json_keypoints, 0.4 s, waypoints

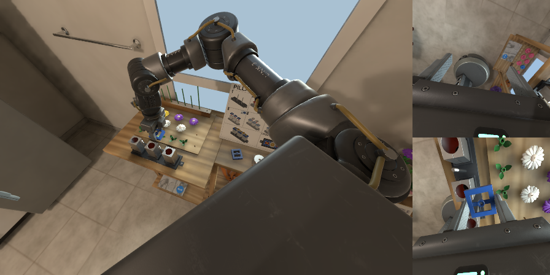R 564 -68 147, 12 11 -99, 65 -76 0, 50. L 481 441 202, 0 0 -100, 68 -74 0, 110. Base. Head -34 54. Camera 112 -40 648, 49 -33 -81, -56 -83 0
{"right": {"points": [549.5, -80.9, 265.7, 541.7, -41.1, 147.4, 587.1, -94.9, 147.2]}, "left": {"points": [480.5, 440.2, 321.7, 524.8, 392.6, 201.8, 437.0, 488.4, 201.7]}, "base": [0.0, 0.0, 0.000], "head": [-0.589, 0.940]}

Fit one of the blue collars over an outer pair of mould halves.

{"right": {"points": [602.9, 6.5, 265.9, 600.9, 42.6, 147.6, 637.1, -5.9, 147.6]}, "left": {"points": [480.2, 439.9, 322.2, 524.6, 392.3, 202.2, 436.7, 488.2, 202.2]}, "base": [0.0, 0.0, 0.001]}
